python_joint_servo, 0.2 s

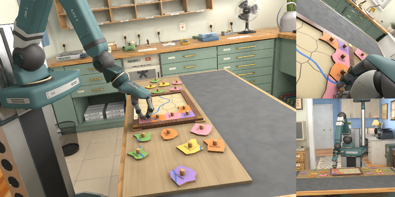R joints 1 26 135 -19 2, 505 8 39, 0 2 -100, 100 -5 0, 4, tips 15 38 125, 24 57 126, 6 57 125. Torso joints 660. Camera 814 -698 377, -35 87 -34, 94 33 -12
arm.servo_j([0.018, 0.460, 2.362, -0.327, 0.041])
arm.gripper.move(0.004)
arm.move_thumb(0.015, 0.038, 0.125)
arm.move_index(0.024, 0.057, 0.126)
arm.move_middle(0.006, 0.057, 0.125)
torso.move(0.660)

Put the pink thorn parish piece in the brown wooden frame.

arm.servo_j([0.021, 0.464, 2.359, -0.328, 0.046])
arm.gripper.move(0.000)
arm.move_thumb(0.015, 0.042, 0.123)
arm.move_index(0.024, 0.055, 0.125)
arm.move_middle(0.006, 0.055, 0.125)
